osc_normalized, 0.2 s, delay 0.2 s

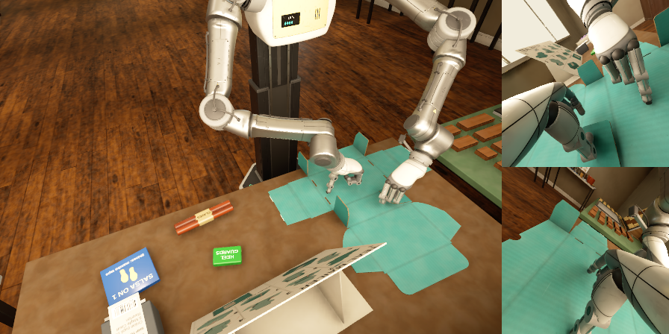R 539 -34 814, 1 1 -100, 9 100 1, 75, tips 8 -13 132, 16 111 135, 7 47 81, -11 43 72. L 661 46 824, 6 -17 -98, -30 94 -18, 22, tips 15 -24 122, 17 -78 123, 6 -47 80, -11 -44 72. Base. Camera 1080 -537 1595, -68 21 -70, 37 93 -8

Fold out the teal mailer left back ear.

[0.000, -0.002, 0.000, 0.000, 0.000, 0.000, -0.17, 0.000, 0.000, 0.000, 0.000, 0.000, 0.000, 0.000, 0.000, 0.000, 0.000, 0.000, 0.000, -0.002, 0.185, 0.206, 0.000, 0.000, 0.000, 0.58, 0.000, 0.000, 0.000, 0.000, 0.000, 0.000, 0.000, 0.000, 0.000, 0.000, 0.000, 0.000, 0.000, 0.000, 0.000]
